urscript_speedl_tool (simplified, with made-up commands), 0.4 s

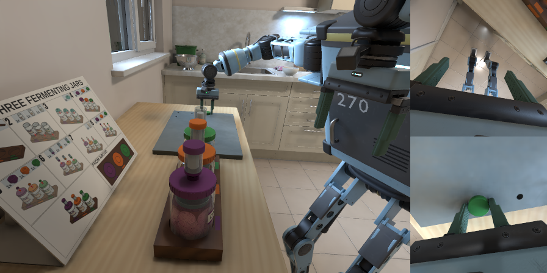R 26 365 1123, -1 100 0, -100 -1 3, 39. L 267 152 376, 0 100 0, -37 0 93, 110. Base. Camera 396, 2 41 91, 100 -5 0

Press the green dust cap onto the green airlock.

right: speedl(in_tool([0.034, 0.000, -0.076, 0.00, 0.00, 0.00]), a=5)
right: rq_move(187)
left: speedl(in_tool([0.000, 0.000, 0.000, 0.00, 0.00, 0.00]), a=5)
left: rq_move(0)
set_base([0.000, 0.000, 0.000])
